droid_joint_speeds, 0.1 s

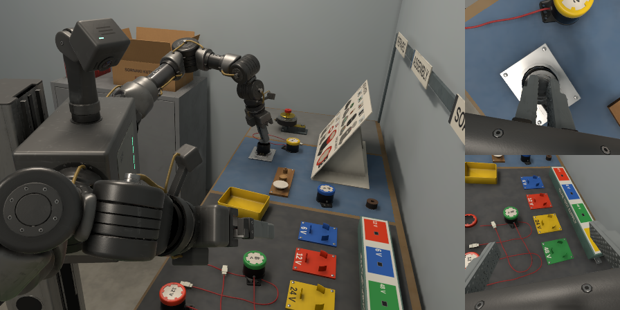R joints 73 105 -24 130 -56 41 -98, 349 -393 289, 58 61 -54, 81 -45 37, 110. L joints 127 57 -124 104 -75 -2 -23, 555 479 71, 34 16 -93, 41 -91 0, 12. Torso joints 594. Base. Camera 301 -847 633, 9 90 -43, 100 -8 4

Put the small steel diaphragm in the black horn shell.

[0.00, 0.00, 0.01, 0.01, 0.00, 0.00, 0.01, 0.00, -0.09, 0.01, 0.00, 0.01, 0.07, -0.07, 0.01, 0.92, 0.001, 0.000, 0.000, 0.00]
